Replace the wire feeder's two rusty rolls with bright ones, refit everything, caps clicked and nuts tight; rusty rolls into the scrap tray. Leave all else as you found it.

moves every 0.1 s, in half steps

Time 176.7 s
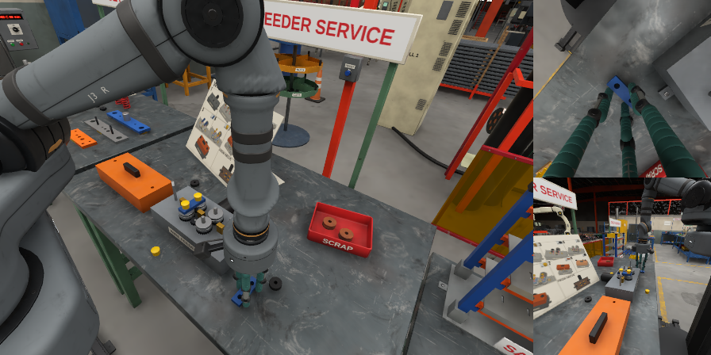C537 R499637327500600500420500560035e487505325

R488444517
R480432527
R475422536e417442519
R469418543
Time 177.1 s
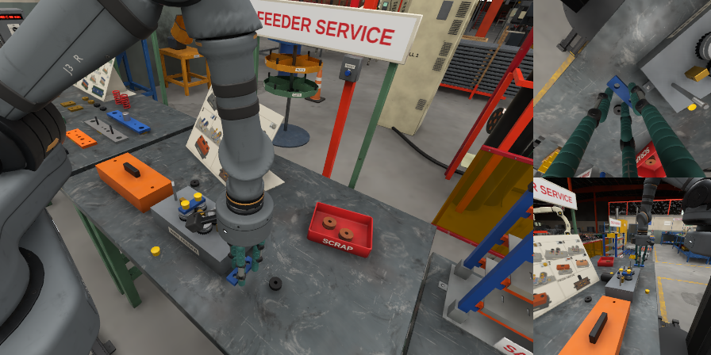C537 R495623332500600500420500560035e475493328

R466418545
R466422548
R463434555
R456450565
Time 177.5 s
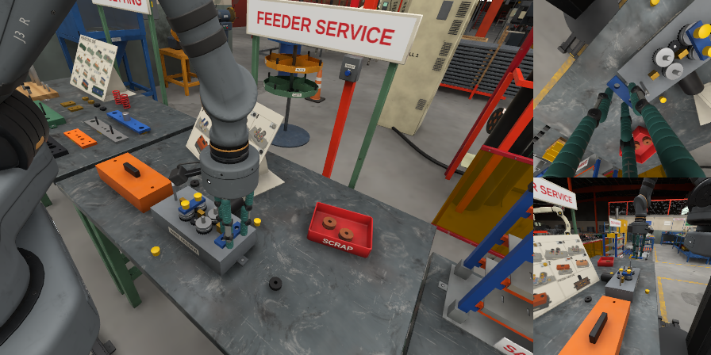C537 R488606343500600500420500560035e458482332

R449476575
R447502579
R452524573
R460534560
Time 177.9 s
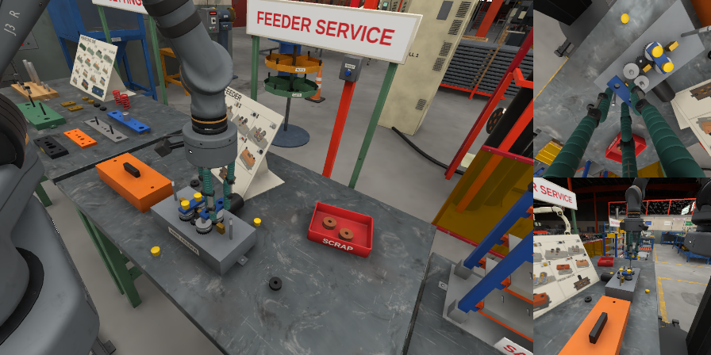C537 R477605359500600499420501560035e449482340

R475536536
R488534517
R496522505
hold
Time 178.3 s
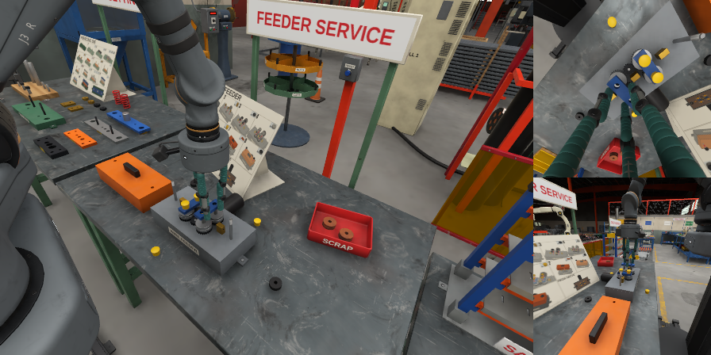C537 R473612364500600500420500560035e450487345

hold
R500498500500502500500
hold
hold
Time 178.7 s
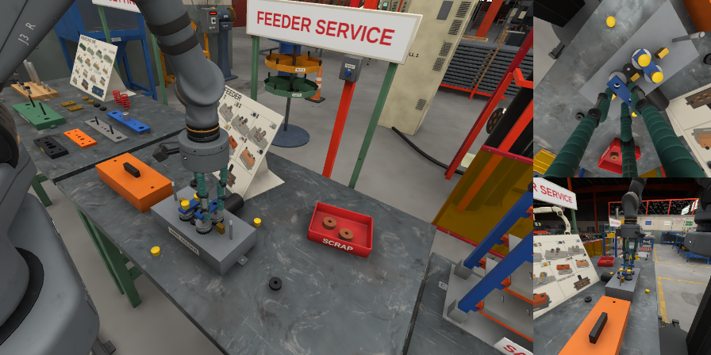C537 R473612364500600500421500561035e450487345

hold
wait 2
R500502500
R502504499
R502506499
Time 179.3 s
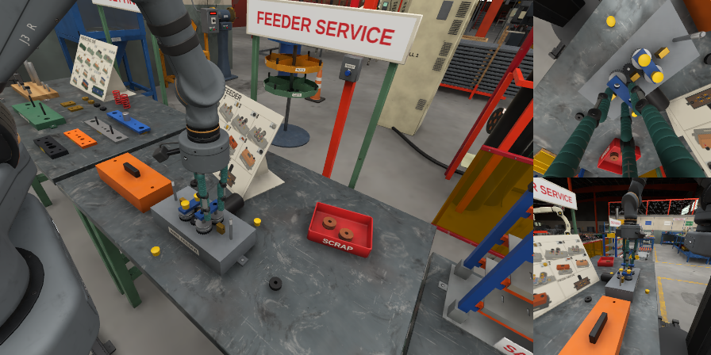C537 R473612364500600500420500561035e450487345

R500508500
R500510500
R500510500
R500508500
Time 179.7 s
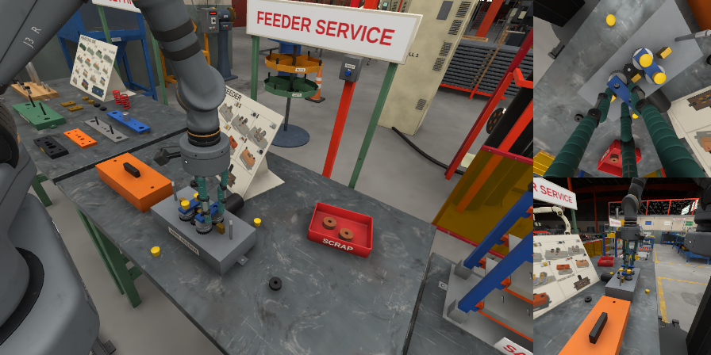C537 R473614364500600500420500561035e451488346

R500508500
R500510500
R500510500
R500510500
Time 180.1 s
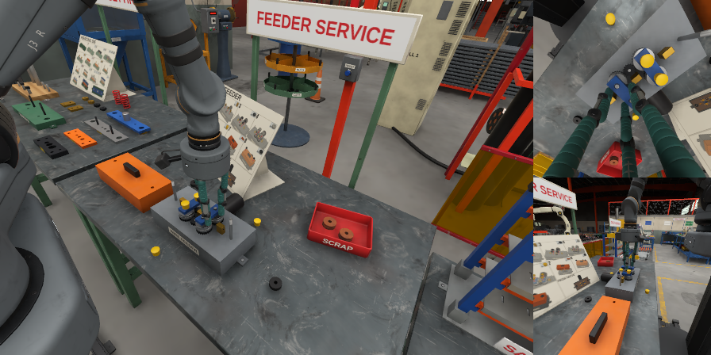C537 R473616364500600500420500561035e452490347

R500510500
R500508500
hold
hold
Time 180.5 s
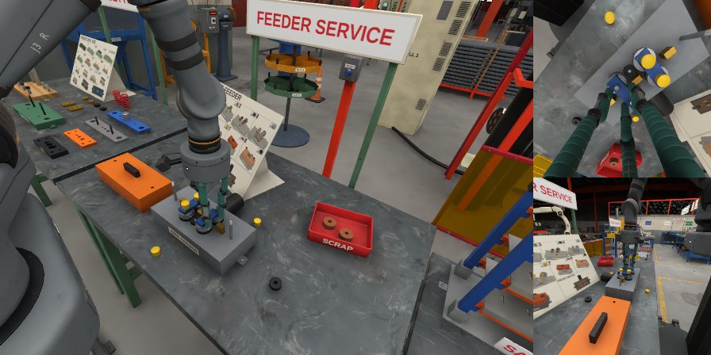C537 R473618364500600500421500561035e453491348

R500500500500498500515
hold
R500500500500500500500
hold
